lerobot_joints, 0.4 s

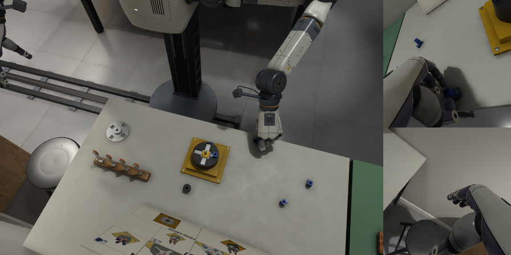R joints 96 58 -69 112 -106 91 -129, 540 -253 290, 0 0 -100, 100 0 0, 96, tips 15 -12 123, 21 106 124, 4 106 125, -13 107 122, -28 104 102. L joints 86 101 -109 119 46 -44 58, 415 498 12, 0 0 -100, -95 -32 0, 12, tips 17 -28 106, 17 -65 107, 6 -43 74, -10 -40 66, -22 -39 60. Torso joints 626. Camera 850 448 834, -44 -21 -87, -32 94 -7
{"right_j1.pos": 96.3, "right_j2.pos": 58.3, "right_j3.pos": -68.7, "right_j4.pos": 112.2, "right_j5.pos": -106.4, "right_j6.pos": 90.9, "right_j7.pos": -129.2, "right_grip.pos": 100, "right_thumb_x.pos": 14.9, "right_thumb_y.pos": -12.0, "right_thumb_z.pos": 123.1, "right_index_x.pos": 21.1, "right_index_y.pos": 105.6, "right_index_z.pos": 124.2, "right_middle_x.pos": 3.9, "right_middle_y.pos": 106.3, "right_middle_z.pos": 125.3, "right_ring_x.pos": -12.5, "right_ring_y.pos": 106.7, "right_ring_z.pos": 121.6, "right_little_x.pos": -28.1, "right_little_y.pos": 104.4, "right_little_z.pos": 102.2, "left_j1.pos": 85.6, "left_j2.pos": 100.8, "left_j3.pos": -109.0, "left_j4.pos": 119.2, "left_j5.pos": 45.5, "left_j6.pos": -44.0, "left_j7.pos": 58.3, "left_grip.pos": 12, "left_thumb_x.pos": 17.1, "left_thumb_y.pos": -27.6, "left_thumb_z.pos": 106.3, "left_index_x.pos": 17.5, "left_index_y.pos": -65.1, "left_index_z.pos": 107.5, "left_middle_x.pos": 6.3, "left_middle_y.pos": -43.3, "left_middle_z.pos": 73.8, "left_ring_x.pos": -9.7, "left_ring_y.pos": -40.3, "left_ring_z.pos": 65.7, "left_little_x.pos": -21.7, "left_little_y.pos": -39.4, "left_little_z.pos": 59.7, "t1.pos": 626.5}

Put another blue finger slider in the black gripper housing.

{"right_j1.pos": 96.3, "right_j2.pos": 58.3, "right_j3.pos": -68.7, "right_j4.pos": 112.2, "right_j5.pos": -106.4, "right_j6.pos": 90.9, "right_j7.pos": -129.1, "right_grip.pos": 100, "right_thumb_x.pos": 14.9, "right_thumb_y.pos": -12.0, "right_thumb_z.pos": 123.1, "right_index_x.pos": 21.1, "right_index_y.pos": 105.6, "right_index_z.pos": 124.3, "right_middle_x.pos": 3.9, "right_middle_y.pos": 106.3, "right_middle_z.pos": 125.3, "right_ring_x.pos": -12.6, "right_ring_y.pos": 106.7, "right_ring_z.pos": 121.6, "right_little_x.pos": -28.1, "right_little_y.pos": 104.3, "right_little_z.pos": 102.2, "left_j1.pos": 85.2, "left_j2.pos": 100.4, "left_j3.pos": -109.6, "left_j4.pos": 118.9, "left_j5.pos": 44.5, "left_j6.pos": -43.4, "left_j7.pos": 59.2, "left_grip.pos": 4, "left_thumb_x.pos": 17.1, "left_thumb_y.pos": -32.5, "left_thumb_z.pos": 106.4, "left_index_x.pos": 17.8, "left_index_y.pos": -57.6, "left_index_z.pos": 107.6, "left_middle_x.pos": 6.3, "left_middle_y.pos": -43.3, "left_middle_z.pos": 73.2, "left_ring_x.pos": -9.7, "left_ring_y.pos": -40.4, "left_ring_z.pos": 65.3, "left_little_x.pos": -21.5, "left_little_y.pos": -39.4, "left_little_z.pos": 59.8, "t1.pos": 626.5}
